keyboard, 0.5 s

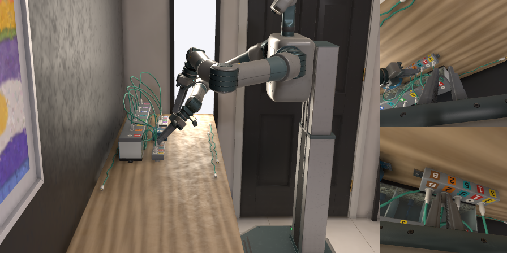R -157 776 2308, -69 70 -19, 27 0 -96, 11. L -57 548 2086, -32 94 11, -33 0 -94, 22. Base. Camera 827, 0 29 96, 100 -1 0

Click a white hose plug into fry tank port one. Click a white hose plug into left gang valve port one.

R> d6 r6 w1 z11 L> d12 f28 w5 k2 e8 l6
